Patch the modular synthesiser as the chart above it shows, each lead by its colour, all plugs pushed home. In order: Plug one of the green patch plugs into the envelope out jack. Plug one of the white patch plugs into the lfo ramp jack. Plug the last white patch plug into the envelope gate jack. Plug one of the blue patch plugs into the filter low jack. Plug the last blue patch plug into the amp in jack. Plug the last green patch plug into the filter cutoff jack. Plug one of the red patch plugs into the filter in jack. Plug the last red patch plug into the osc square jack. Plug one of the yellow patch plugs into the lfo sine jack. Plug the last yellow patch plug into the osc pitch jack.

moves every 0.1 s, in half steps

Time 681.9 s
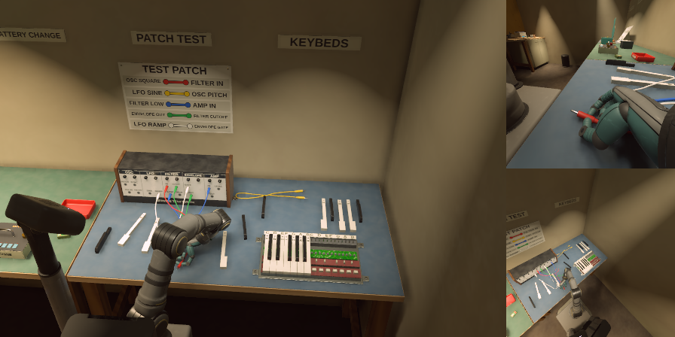C536 R436816536480574436404500530000t515530590i516546592m506536555e440748499

R507492501
R518476499500502500500m500501499
R544458500499518494500t504526480i506477477m500501499
R578442499498544483500t503522484i505479481m500501498
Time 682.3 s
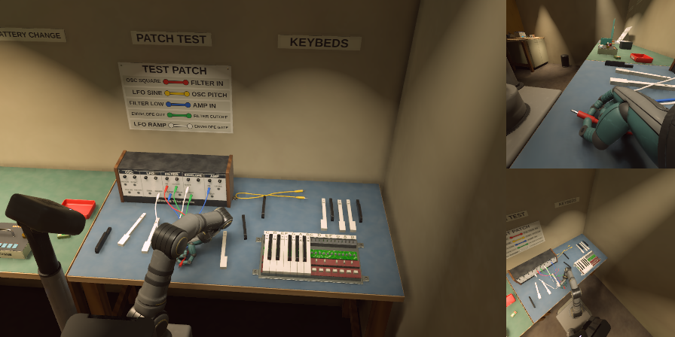C536 R439813537480575437405501531000t515530590i516546592m506537553e440747498

R604436502496570473500t502519487i504482485m500500498
R615430508494584467500t502515491i504485489m500501498
R603422529492588465500t502513493i503487491
R580408560489590466500t502515492i503486490m500501500
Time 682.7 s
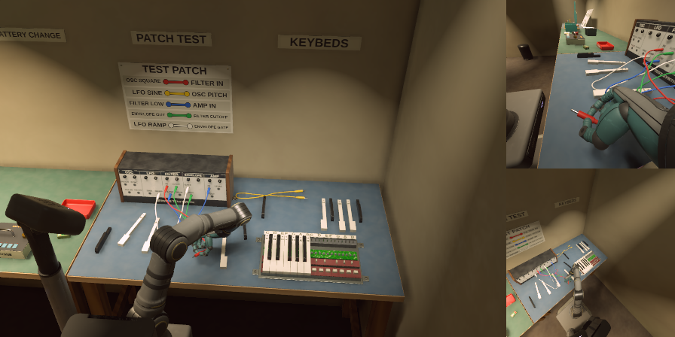C536 R455802538467577446428516567000t515529590i516545592m506538551e441745492

R545396588485590467500t502518489i504484487m500500501
R507392606483590473500t503521487i505482485
R466396609480590481500t503523484i505479482
R430404603476590488500t504525481i506478479
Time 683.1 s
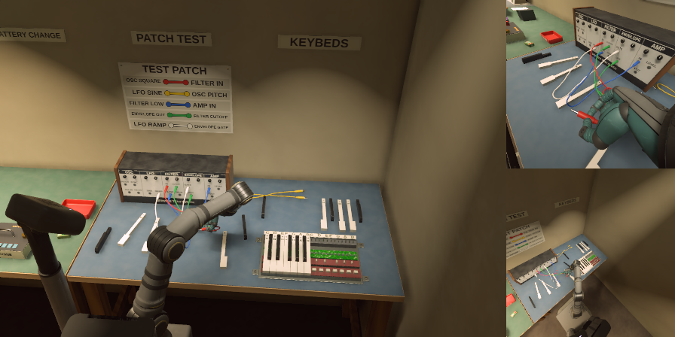C536 R459785554456580458473533591000t515530590i516545592m506538552e438744491

R400416592473592496500t505527478i507476476
R380426581470594499500
R370434572474596500500
R365436565480596499500t505526480i507476477
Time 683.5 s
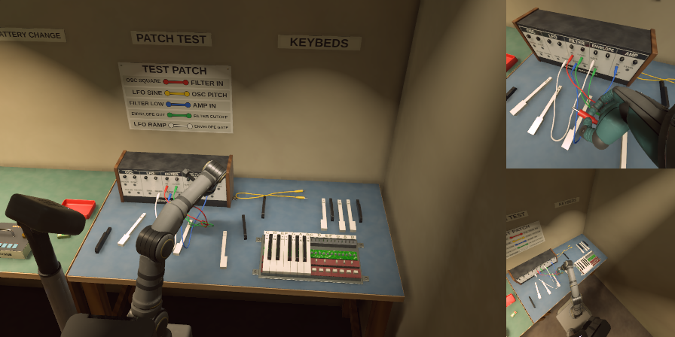C536 R441772568440575473522547585000t515530590i516546591m506538552e430741489

R362436563487596500500
R362438563496594499500
R360456564501592498500
R362488566503590497500
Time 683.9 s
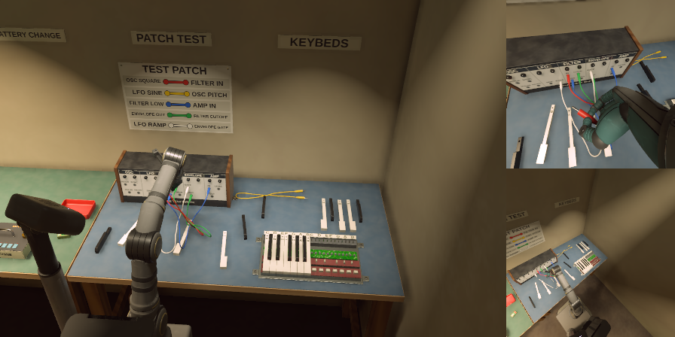C536 R418763579435576503562551560000t516530590i516545591m506538552e424740486

R369532564503588497500
R384576560503584493500
R399610555504580488500t503523483i506478480
R410628551508572483500t502520487i505481484m500500499
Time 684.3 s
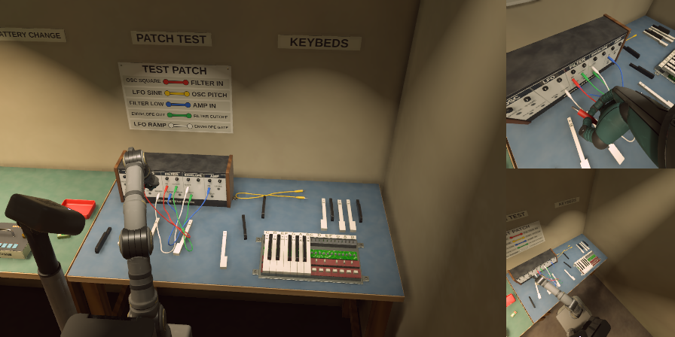C536 R398772590447578533585547525000t516530590i516545591m506538552e417741491

R417634551515564481500t502519487i505481485
R423634556522556482500t502516490i504484488
R438620563525546485500t501513493i503487491
R456602570522534489500m500500501
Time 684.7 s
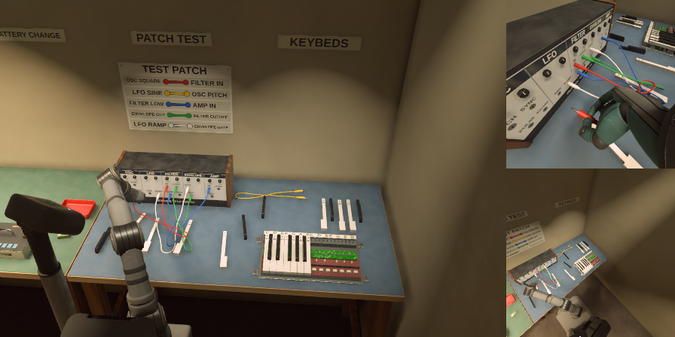C536 R387791599467578553593538501000t515530590i516545591m506538551e408747501

R477574569516522493500t502516491i504485489
R492550561
R500528544t503514493i503487491
R504512524
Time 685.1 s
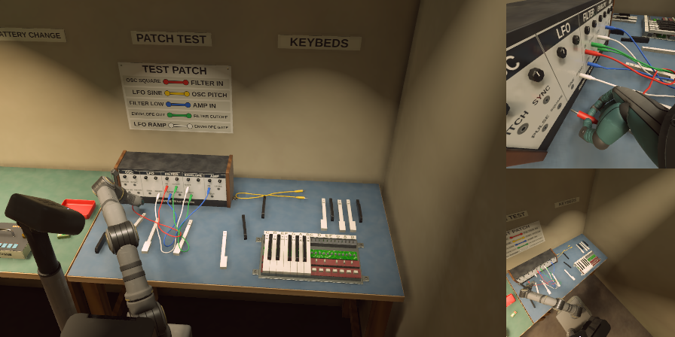C536 R383804610478575563594534493000t515529590i516545591m506538552e401756510

hold
hold
hold
hold
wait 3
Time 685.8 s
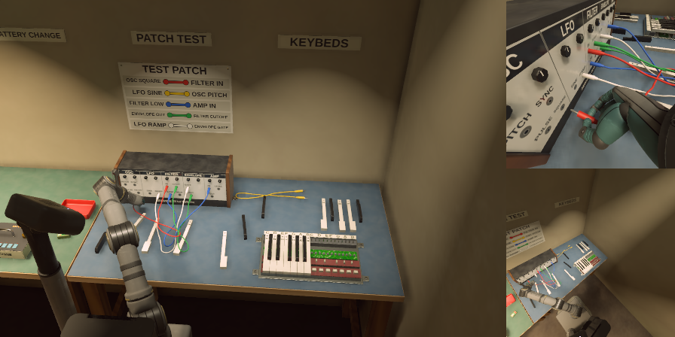C536 R383804612478574563594534493000t515529591i516545591m506538552e401757511

R501502508493502502500
R501502514487502503500
R502502523485504503500
R504502521486502504500
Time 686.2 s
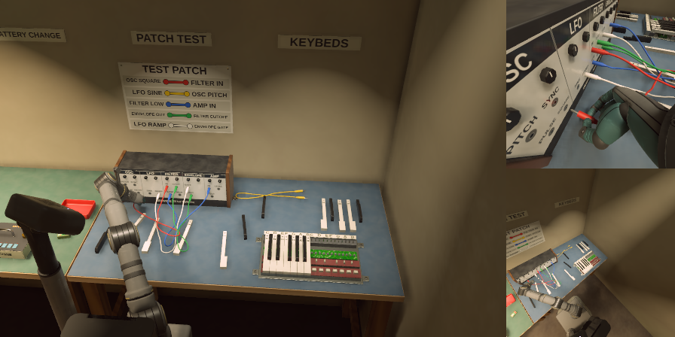C536 R383805614478578559593535489000t515529591i516545591m506538552e401760515

R503500518490502502500
R503500513
R504498508
R503498505
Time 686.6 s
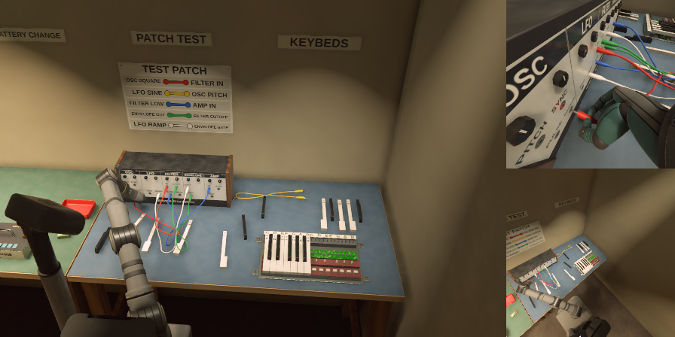C536 R383805616477580556593535488000t515529591i516545591m506538552e400766519

hold
hold
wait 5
R502498501
R503496503
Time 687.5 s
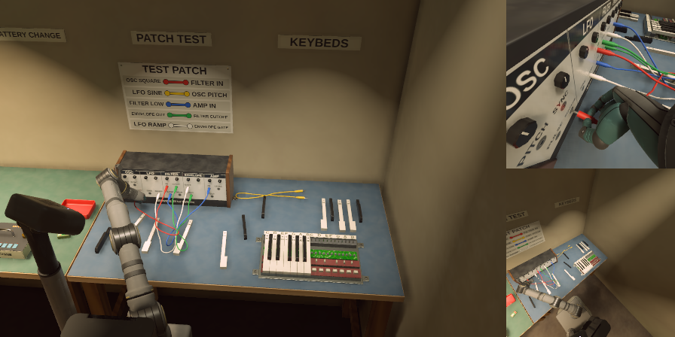C536 R383805616477580556593535488000t515529591i516545591m506538552e400766519

hold
R503494505
Rt503516491i503486490
R502496507t504518489i504484488
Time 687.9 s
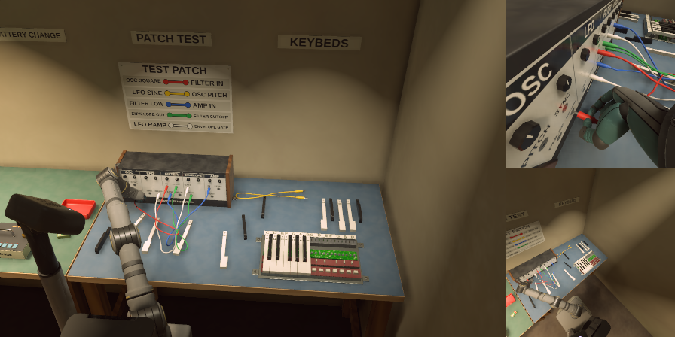C536 R384804617477580556593535488000t515529590i516545592m506538552e400767520

R502498510t504521486i505482485
R501498511t504523484i505480482
R501498514t505525481i506478479
R500498516t506527479i507476477
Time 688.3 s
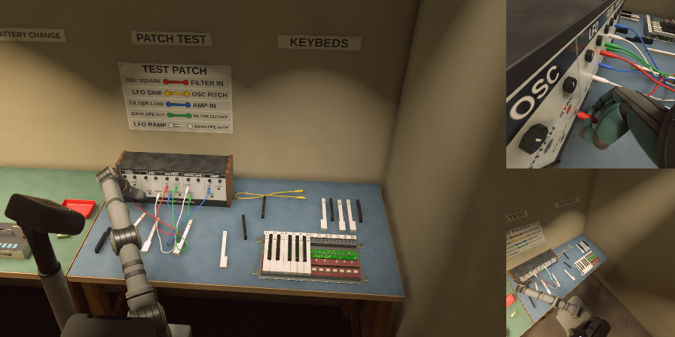C536 R383804618478580556593535488000t515530590i516546591m506538552e399769521

R499498517
R501498518i507476476
R501498521
R502498520
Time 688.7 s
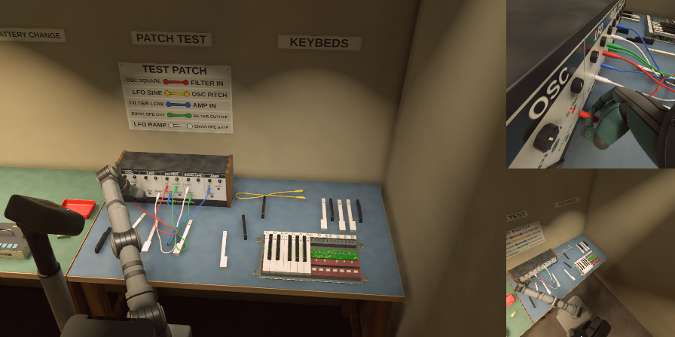C536 R383804619478580556593535487000t513532589i515548592m506538552e398775524

R505500517t505525481
hold
hold
hold
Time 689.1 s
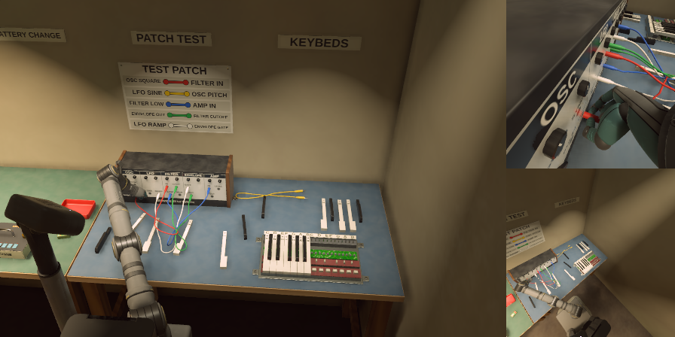C536 R383804621478580556593535487000t511533588i515548592m506538552e397781526

hold
hold
R502500504
R503502505
hold
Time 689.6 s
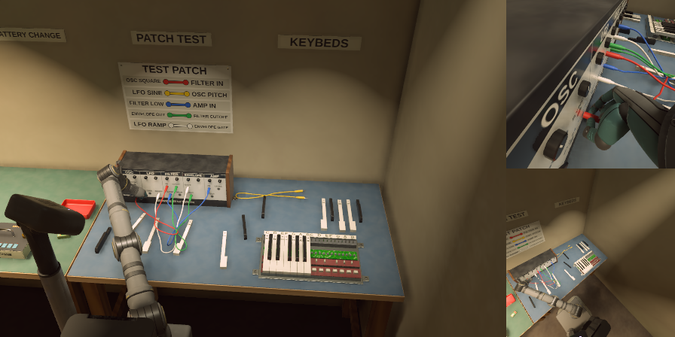C536 R383804621478580556593535487000t511533588i515548592m506538552e397782527

hold
hold
R503502505
R502504504e503494500
hold
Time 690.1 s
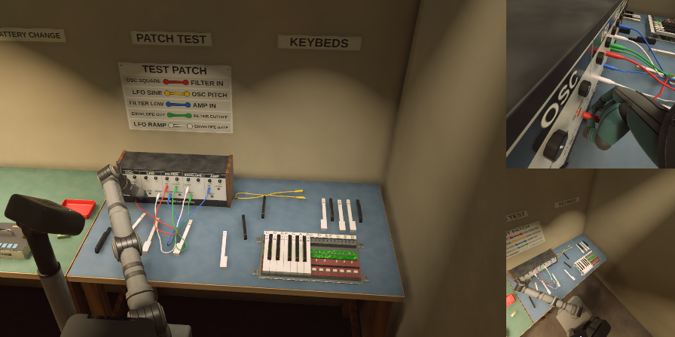C536 R383804621478580556593535487000t511533588i515548591m506538552e397782527

hold
Ri507474478
hold
hold
R501504506e500514503
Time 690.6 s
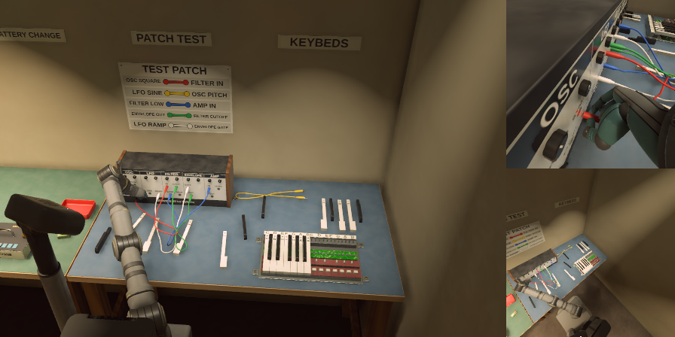C536 R383804621478580556593535487000t511533588i515548591m506538552e398781527

Re499518504
hold
hold
hold
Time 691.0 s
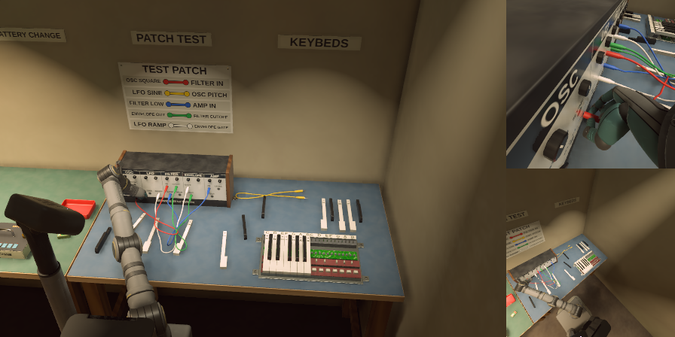C536 R383804621478580556593535487000t511533588i515548591m506538552e397783527

hold
Rt504513492i503485491e505484494
R502504501t500499500i500499500e509464489
Ri500501500e509462486
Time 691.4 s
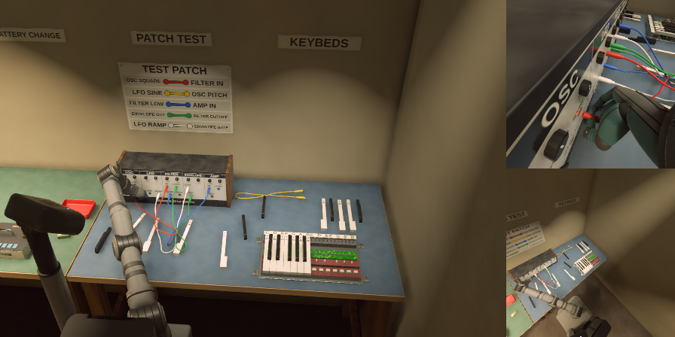C536 R383804621478579557593535488000t511532588i515548592m506538552e398781527

R500504500t500498500
R500502497502498501500t500499500i500501499
R500500490504498501500t501498500i500502500
R501498483507496501500t500496500i499504500
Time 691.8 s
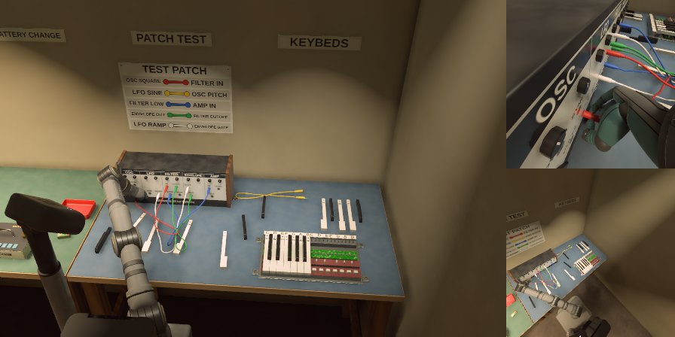C536 R383805621477579557593535489003t511529588i515551592m506538552e399775524

R502498476508496499500
R501498473508496499500t501498501m500499502
R502498476507496498500t502499502m500499505
R501498483t503499502m500500506
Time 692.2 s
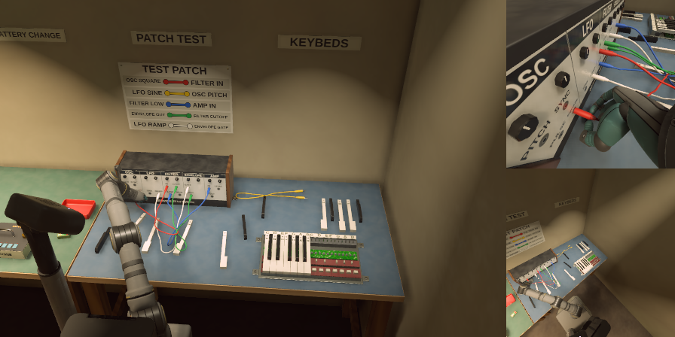C536 R383805617476576560593535493006t512526589i515554592m506537555e401763517

Rm500500505
Rt502499501m500500505
hold
Rm499499503
Rm499500503
hold
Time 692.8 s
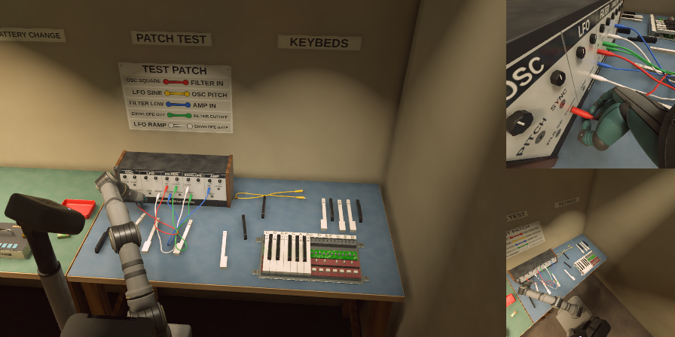C536 R383804616476576561594535493007t514525591i515554592m505536562e401761516

Rm500500502
hold
Ri500499500
hold
Rm500501501
R503500500t501504500i501495500m500501500
R504498498
Rt500504500i500495500
Ri501495500
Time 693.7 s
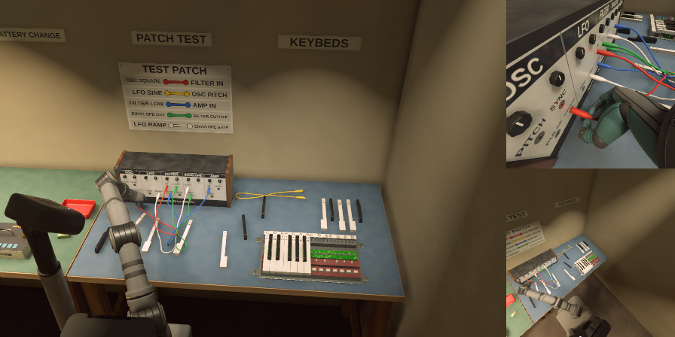C536 R383804616476576561594535493002t515529591i515549592m505537562e401761516

R501500498t500502500i501495500
Rt500502500i500499500
Rt500499499i500499499
Rt501511493i502488492m500500499
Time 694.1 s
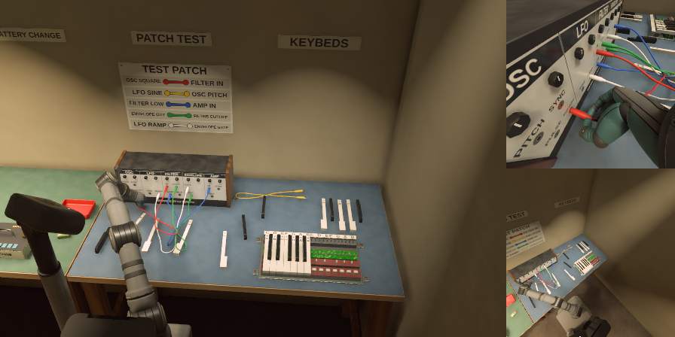C536 R383804616476576561594535493000t515530591i516547593m505537562e402761515

R502500501t503521485i505479483m500500497
R502498504t505527478i507474475
R502498507i507475476m500500497
R502496510t505525480i506476478m500500497
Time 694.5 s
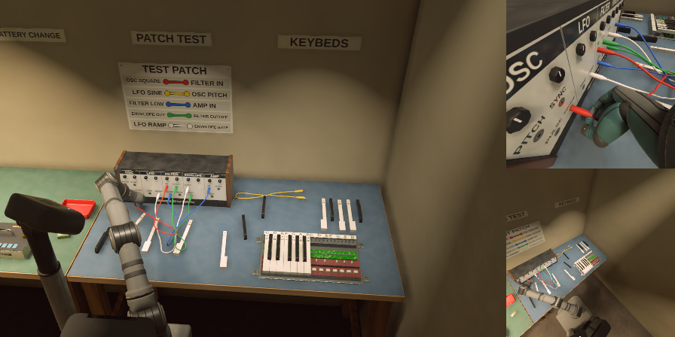C536 R383806616476577560594535493000t515535588i516542590m505537559e401762516

R505488509t505524481i506478479
R506488512t505525479i506477477m500500498
Rt506525478i507476476m500500498
R506490512t506525477i507476474m500500498
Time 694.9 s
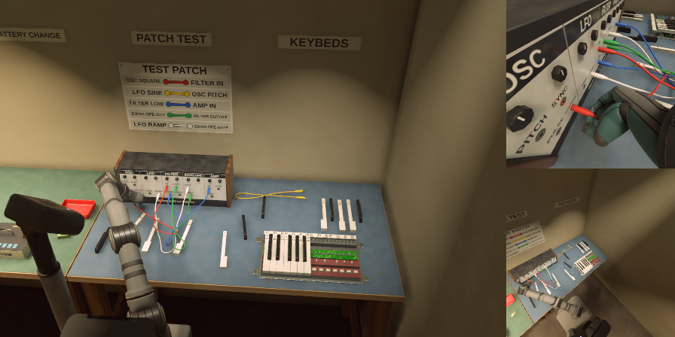C536 R382805616476576560594535493000t514536590i516542591m505538556e401762517

Rm500500498
Rm500500498
Rm500500498
Rm500500498
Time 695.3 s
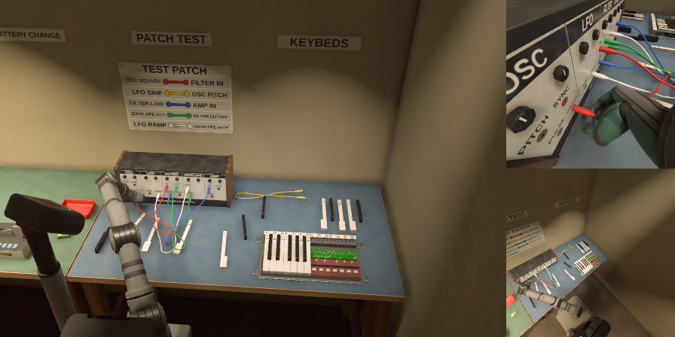C536 R382806617476576560594535493000t514537590i516542591m505539554e401763517

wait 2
R506488502t506523480i506478477m500499500
R505488497t503511491i503489490m500500502
Rt502496499i500505498m500497506
Rt501489502i499511501m500499505
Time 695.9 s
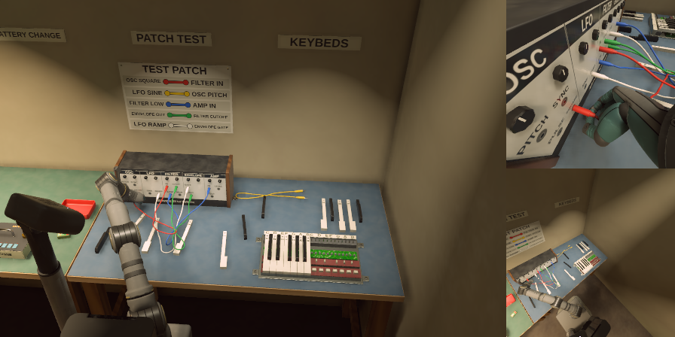C536 R382806617476576560593535493000t513536589i516543591m505538555e401762517

Ri498511500m500499505
Rt501491501i499508500m500500504
R503498503t500496500i499503500m500500506
R505496504t500499499m500500502
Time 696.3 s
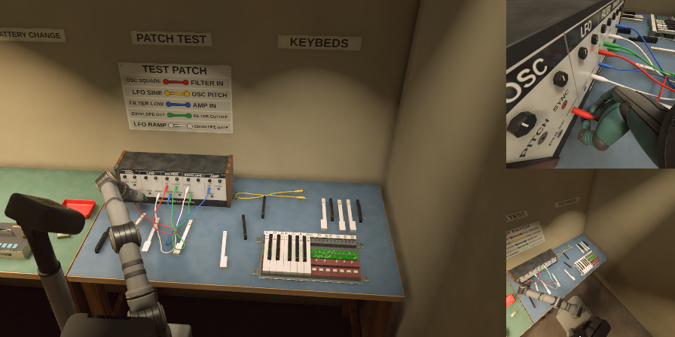C536 R383804617476576561594535493008t515525591i515555591m505537561e401762516

R505496507i500499500m500500502
R505498509
R505500507
hold
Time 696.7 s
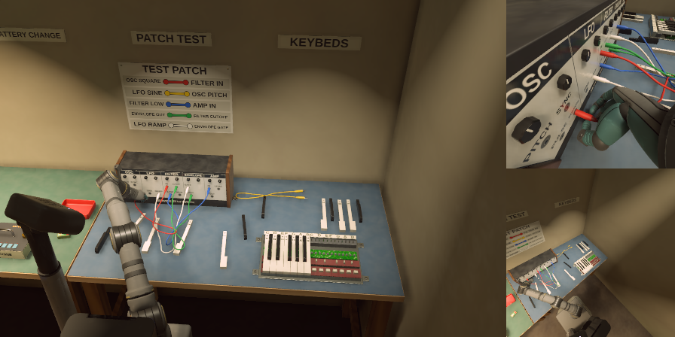C536 R383804618476576560594535493007t514525590i515554592m505537563e401763517

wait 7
R503498500
hold
hold
R502498501t500504500i500495500
R500496500
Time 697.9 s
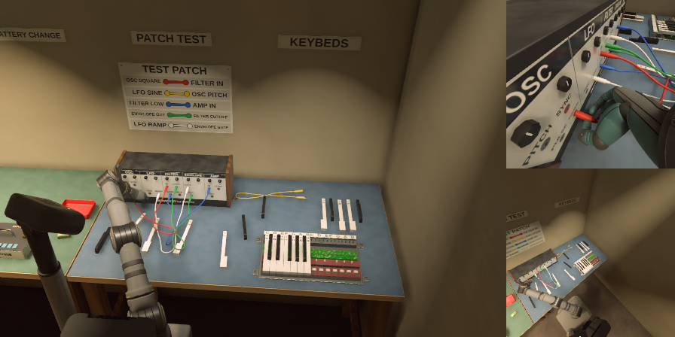C536 R384804618476576561594535493005t515527590i515552592m505537563e401763517

Ri501495500
Ri501495500
Ri501495500
Rt500498500i500499500
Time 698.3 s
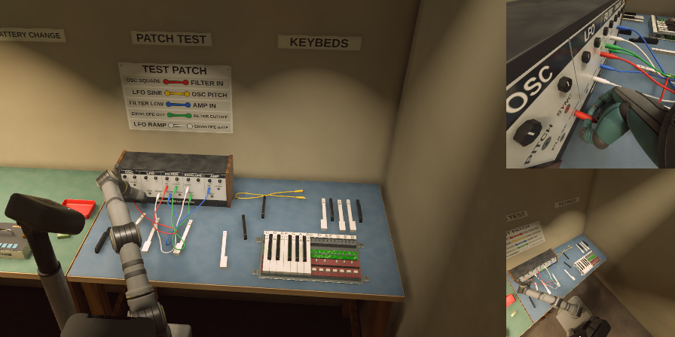C536 R384804618476576561594535493001t514528591i516547593m505537563e401763517

Rt501510494i502490493m500500498
Rt503521486i504481484m500500497
Rt505526480i506477478
Rm500500497
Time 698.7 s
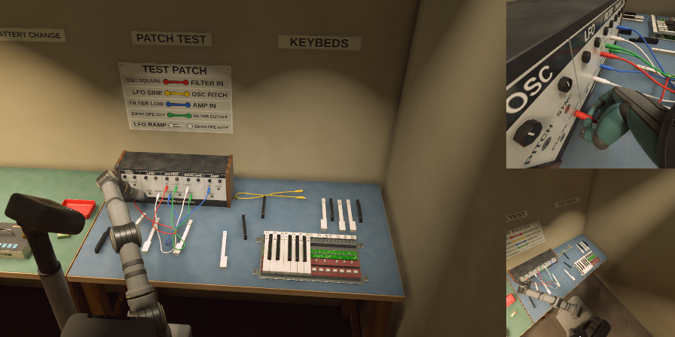C536 R384804618476576561594535493000t515530590i516547591m505537560e401763518

Rt505526481i506476479m500500497
Rt504523485i505478483
Rt503519488i504481486m500500497
Rt503515491i504484489
Rt502513492i503486490m500500497
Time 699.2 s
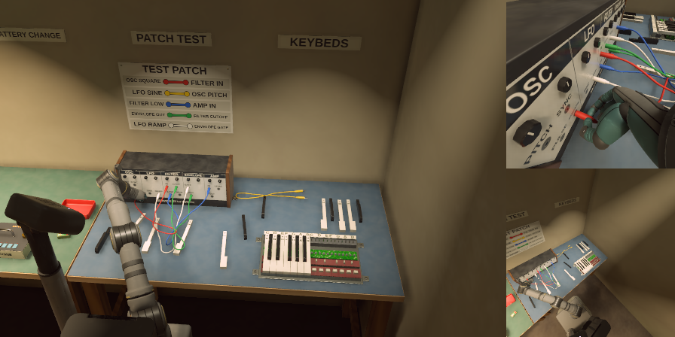C536 R384804618476576561594535493000t514530590i515547592m506537556e401763517

hold
Rm500500498
Rm500501498
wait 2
R502498504
R501498506
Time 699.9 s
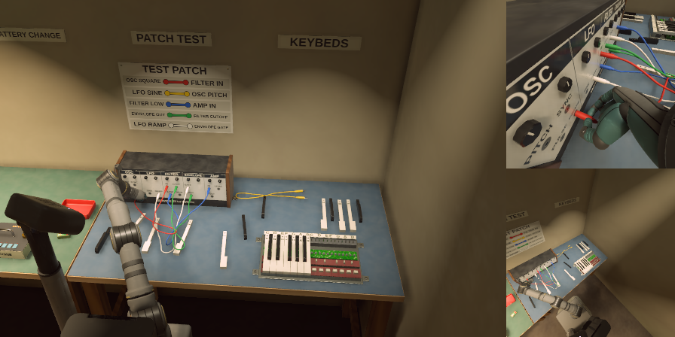C536 R384804618476576560594535493000t514530590i515547592m506538553e401763518

R501498508t502515491i503485489
R501498511t503517489i504482486
R501498514t504520487i505480484
R501498514t505522485i506478481
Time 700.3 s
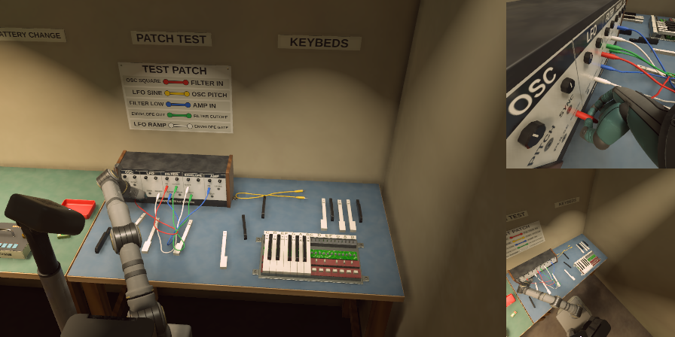C536 R384804619476576560594535493000t514530590i515547592m506538553e401765519

R501500514t505524482i506476478
R501498514t506526480i507475475
Rt506526479
hold
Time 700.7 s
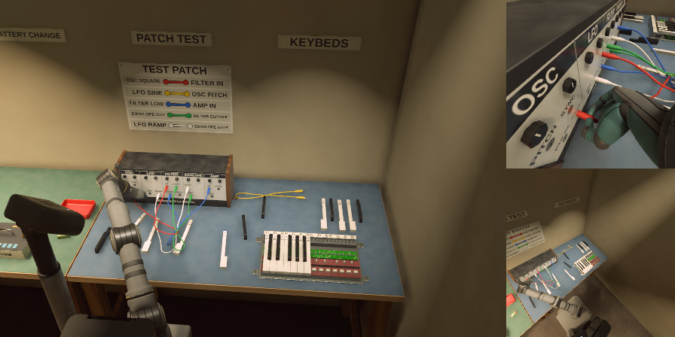C536 R383804619477576560594535493000t513531589i515548592m506538553e401766519

R501500514i507474475
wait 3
R503500513
hold
hold
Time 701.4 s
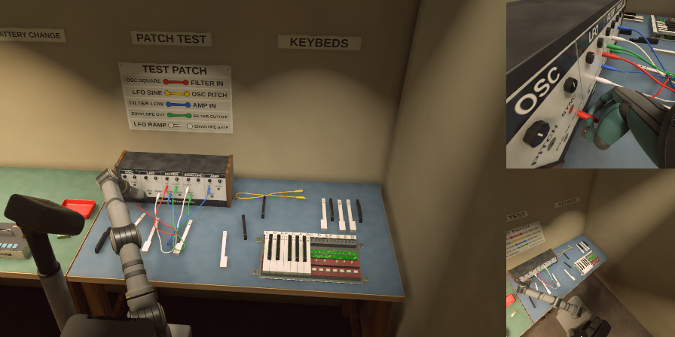C536 R383804619477576560594535492000t512532589i515548592m506538553e400766519

R502500504t505520486i505478483
R501500498t502507496i502491495
R501500496t500499500i500501500
Rt500499500
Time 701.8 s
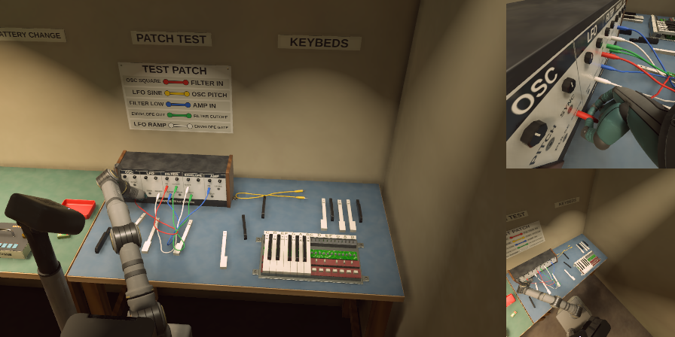C536 R383803619476576561593535493000t513531589i515549592m506538553e401764518

Rt499498500i499502500
Rt500498500i500502500
Rt500495500i499505500m500500501
Rt501495500i499505499m500499505
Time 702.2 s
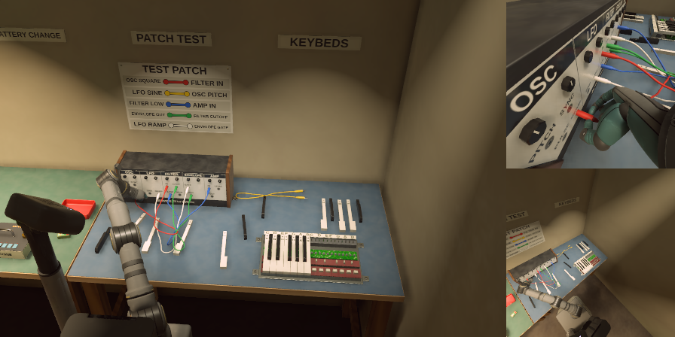C536 R383804618476576560594535493005t513527589i515553592m506538553e401764518

Ri500502499m500498506
Rt501499501m500499506
Rt501500501m500500505
hold
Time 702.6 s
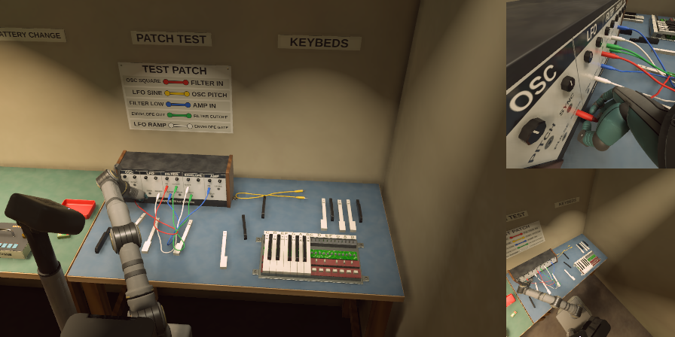C536 R383804618476576560594535493007t514525590i515554592m506536561e401764518

hold
Rm500500501
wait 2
R505488491
R512470476
R527444457499488494500
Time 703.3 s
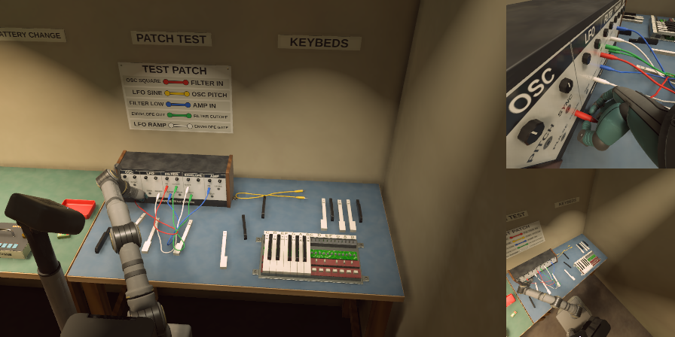C536 R384802617476576560594535493007t514525590i515554592m506536562e401762517

R546420440498468483500
R563408435495446471500
R572408437496428458500
R572414450498420449500
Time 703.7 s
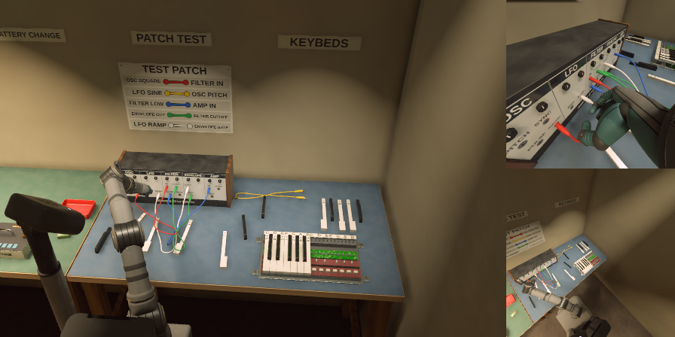C536 R392789607473580553596522516007t514525590i515554592m506536562e409748503

R569416463501418442500
R564414478505420437500
R560412487510422434500
R554410497513428430500
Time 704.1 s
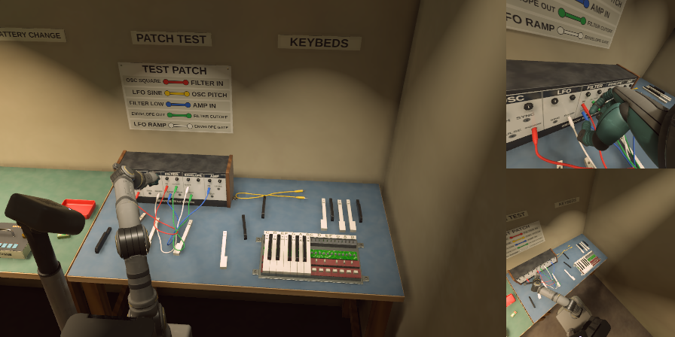C536 R403775602479587544581490558007t514525590i515554592m506536562e416741490

R550408505514436432500
R546412509516448436500
R542420511516460446500
R531440510513474462500
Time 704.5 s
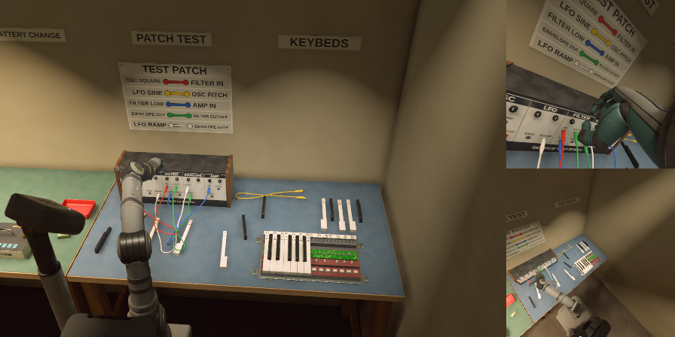C536 R411761603497588547549460578007t514525590i515554592m506536562e419739483

R519464505508486478500
hold
R503496503
hold
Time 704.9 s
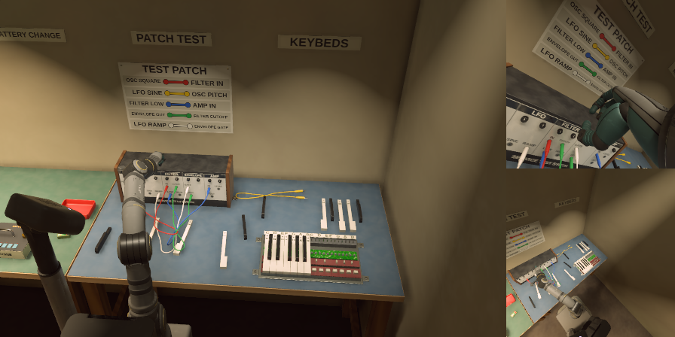C536 R413756604502586550539453579007t514525590i515554592m506536562e419739482

hold
hold
B501495500
B502486500
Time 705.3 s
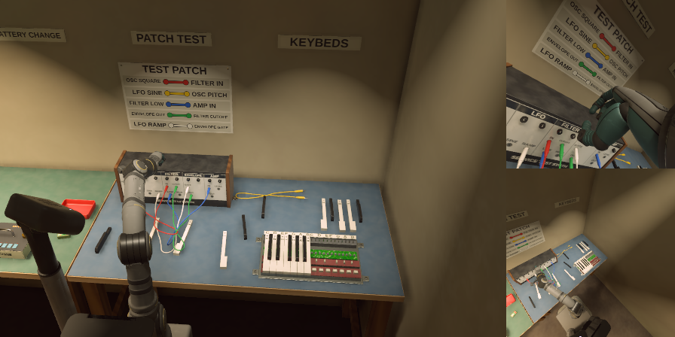C536 R414756604502586550539453579007t514525590i515554592m506536562e419739483

B504474500
B505464500
B506455500
B507447499
